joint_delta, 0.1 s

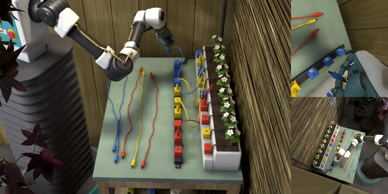R joints 5 48 109 37 -88 -38, 411 -489 188, -7 -60 -80, 71 53 -46, 0, tips 18 37 106, 19 59 108, 6 45 63, -10 43 57, -22 42 51. Torso joints 439. Base. Camera -976 -1198 1242, 65 40 -65, 50 -86 -4

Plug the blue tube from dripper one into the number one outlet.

R524449478363553584501t504522484i504480486m500500500r500500501l500500500 B500500500
